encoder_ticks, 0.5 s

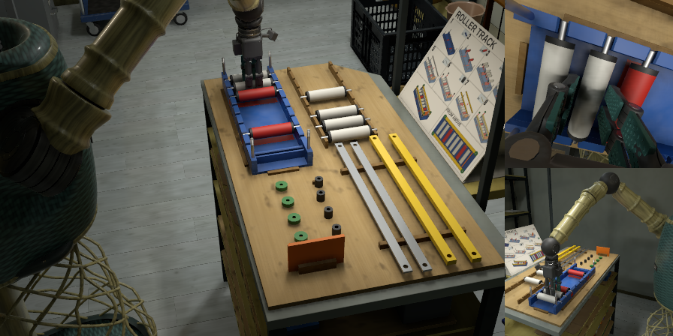R joints 130 -8 39 89 -32 -50 70, 720 176 67, 0 -1 -100, -27 -96 1, 38. Torso joints 628. Base. Camera 11 -1339 989, 33 73 -60, 89 -45 -5
3530,1956,2487,3066,1681,1479,2842,38,628,0,0,2048

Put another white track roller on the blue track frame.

3540,1986,2488,3033,1690,1431,2801,42,629,0,0,2048
